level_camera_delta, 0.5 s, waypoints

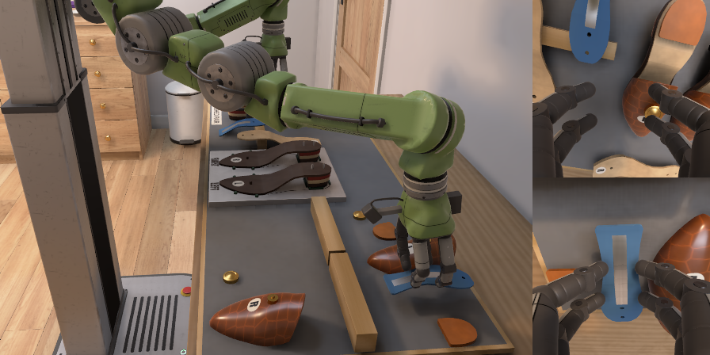R 251 498 610, 14 99 1, -9 0 100, 25, tips 18 -20 146, 18 21 146, -18 25 147, -18 -26 147. L 21 440 1342, 0 100 0, -28 0 96, 51, tips 19 34 147, 18 -33 147, -18 -33 147, -18 34 147. Base. Camera 565, 0 48 88, 100 -1 0

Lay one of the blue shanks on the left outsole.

R478452613501500494485t500508497i500485495m500483494r500518494 L500500501500500500501t500500500i500500500m500500500r500500500 B500500500
